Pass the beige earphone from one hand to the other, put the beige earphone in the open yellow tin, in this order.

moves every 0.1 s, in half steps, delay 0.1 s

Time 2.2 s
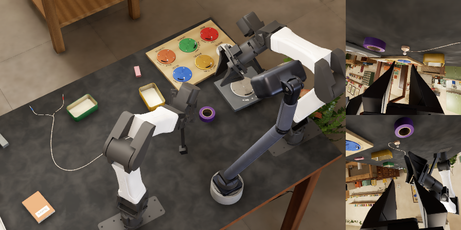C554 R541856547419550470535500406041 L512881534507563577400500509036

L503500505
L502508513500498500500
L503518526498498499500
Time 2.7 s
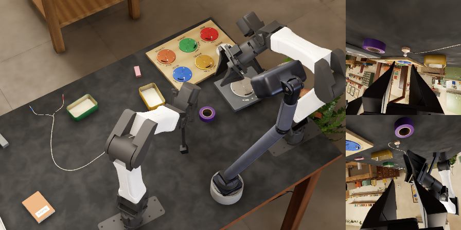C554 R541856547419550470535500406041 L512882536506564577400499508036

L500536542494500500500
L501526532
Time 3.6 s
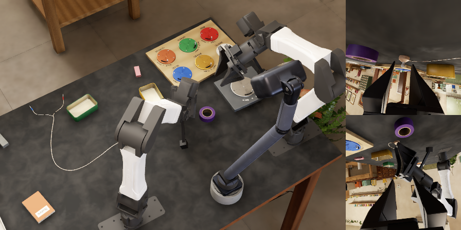C554 R541856547419550470535500406041 L512890544506567574400500508036

L501500502
hold
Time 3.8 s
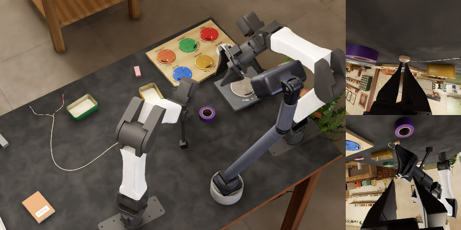C554 R541856547419550470535500406041 L512890544506567574400500508008

hold
R496502501 L500480500504500499497
R489506501500496500500 L501460498509502498500
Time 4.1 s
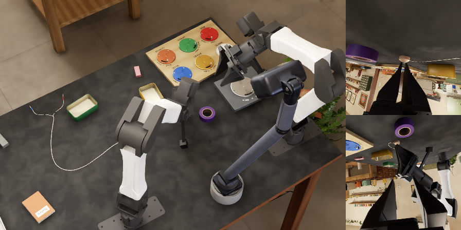C554 R541856547419550470535500406041 L512890544506567574400500508008

R480510502500492500500 L495436494513512498500
R472514504500490500500 L492428491513524498500
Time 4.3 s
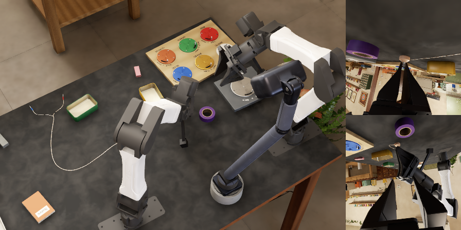C554 R540857547419550469536500407041 L513886544507565576400501508007

R461518505499486502500 L491440489511534497500
R452522506501484502500 L488462492507540498500
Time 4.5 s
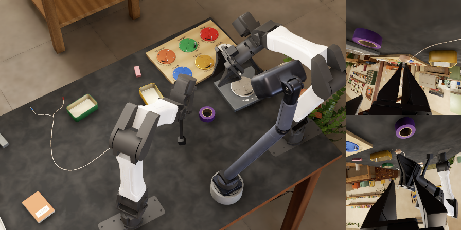C554 R538858548421551466539499408041 L512880543512561578401501515007

R448524505501482502500 L486476492505544497500
R446526505501482502500 L487478494507544498500
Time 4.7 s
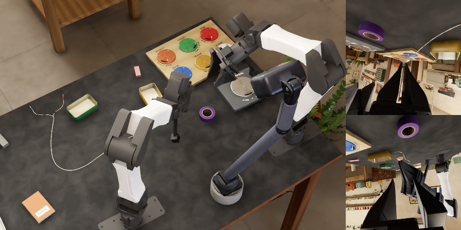C554 R534860548422550462543499410041 L511876543522559577404501527007

R443526502499484502500 L485478493507544496500
R442526499500484500500 L485478493507544498500
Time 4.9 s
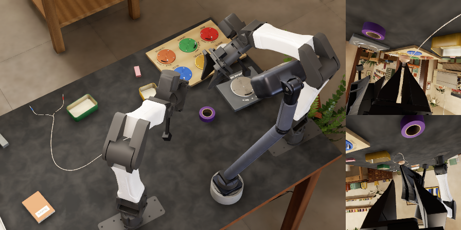C554 R529863549424550458548500412041 L510873542534557575408502540007

R444522493500486500500 L486478492505546497500
R447520490500490500500 L486478492505546497500
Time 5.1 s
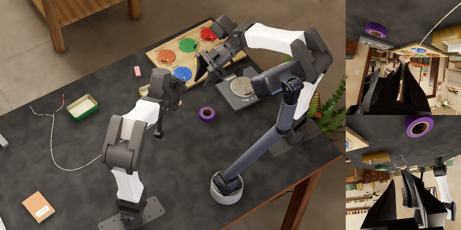C554 R524865549426550455552500415041 L508872542545555570415502553007

R456516487501494502500 L488476490506544495500
R465512485 L488478492507542496500
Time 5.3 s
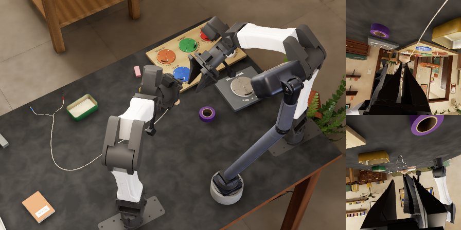C554 R519867548428550452556499417041 L507870541555554564424501565007

R474508488 L490484493505536497500
R484506491501500498500 L492488493503528497500
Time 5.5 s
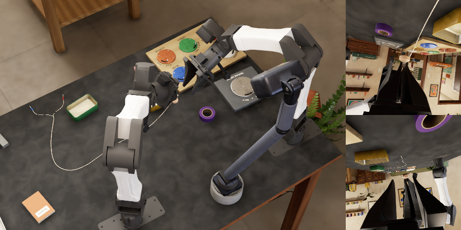C554 R515868546428549451557500418041 L506867540564552557433501574007

L495492496501516498500
R496504499 L499496498501508498500
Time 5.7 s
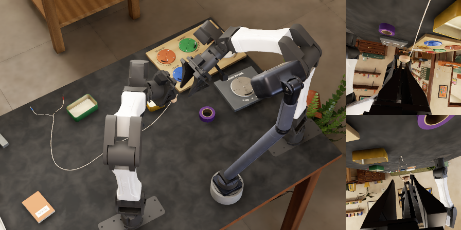C554 R513868545428549451557500418041 L505866540569550551440500580007

hold
hold
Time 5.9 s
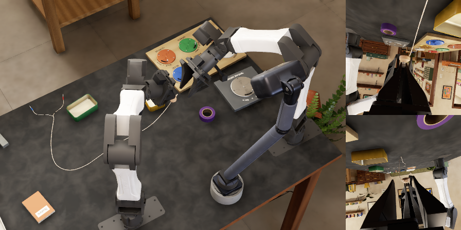C554 R513869545429550451557500418041 L505866540571550550443500582007

R487502494
R476502484
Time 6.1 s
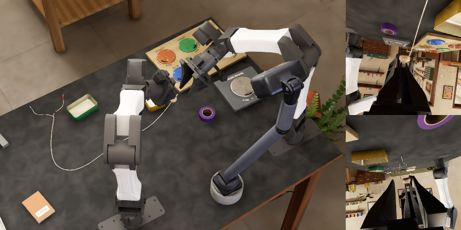C554 R513869545429550451557500418041 L505866540571550549443500582007

R462502474
R455504468
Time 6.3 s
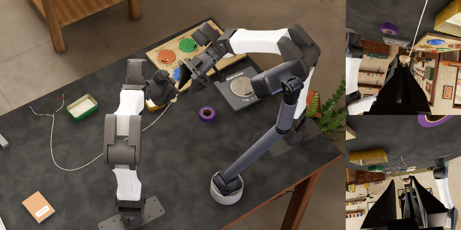C554 R511869543429550450557500418041 L505866540571550550443500582007

R459504471
R471502479
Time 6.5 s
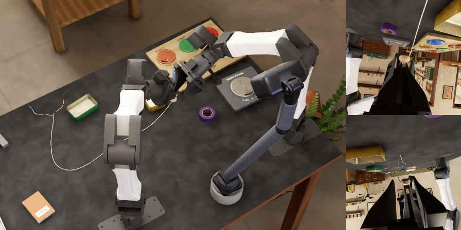C554 R507869540429550450557500418041 L505866540571550550443500582007

R483502488
hold
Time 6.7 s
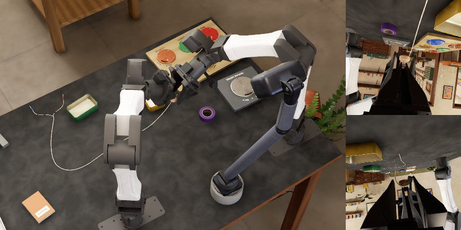C554 R504869538429550451557500418041 L505866540571550550443500582007

R496500501
hold
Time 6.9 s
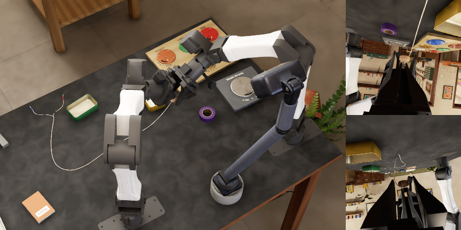C554 R503869537429550450557500418041 L505866540571550550443500582007

R497500503500502500475
hold
hold
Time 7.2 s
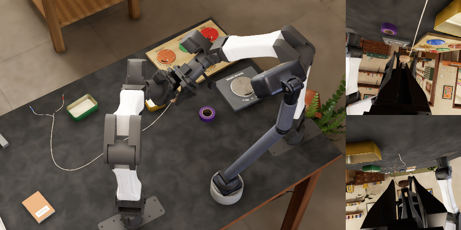C554 R503869537429550450557500418041 L505866540571550550443500582007

hold
R499500502
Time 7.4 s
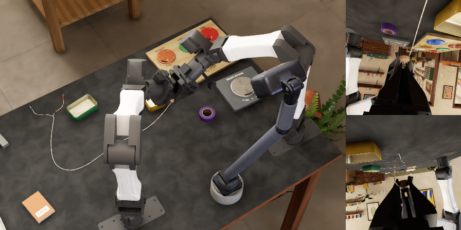C554 R503869537429550450557500418021 L505866540571550550443500582007

R499500502502500501494
hold
hold
L501500498500502500508
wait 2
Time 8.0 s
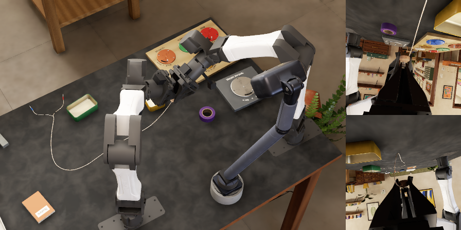C554 R503869537429550450557500418021 L505866540571550550443500582009

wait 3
L499500498
L488494490
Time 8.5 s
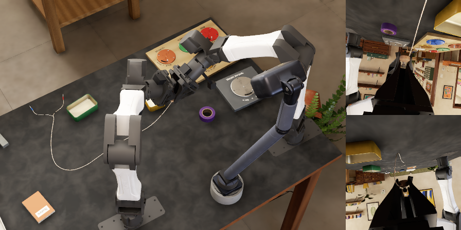C554 R503869537429550450557500418021 L505866540571550550443500582013

R499502504501502498500 L475486480
R495504509502506494500 L450472464498500501500
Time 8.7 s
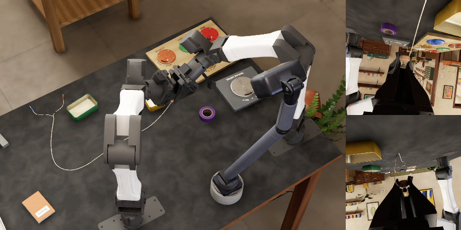C554 R503869537428549450557500418021 L504865539572549549443500582013

R494514519504514487500 L428464449494498505500
R490526534506526475500 L417462437489498507500
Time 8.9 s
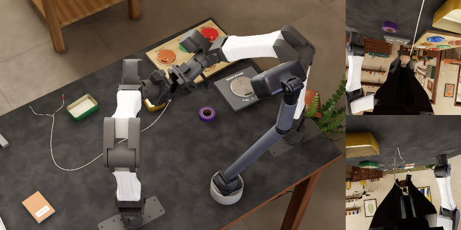C554 R501867537427548451557502418021 L499862536572549550444498583015

R478520539508530475500 L420462438491500510500
R468516545509534476500 L433468451493500510500
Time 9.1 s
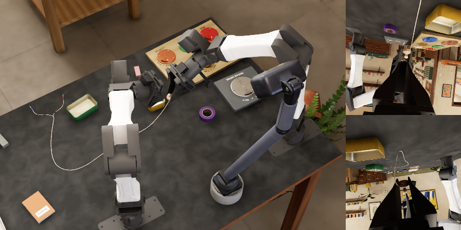C554 R500869539428553455553500415021 L493859532570552549443499582015

R463514545509534476500 L455478463494500506500
R459516546509534476500 L477486478
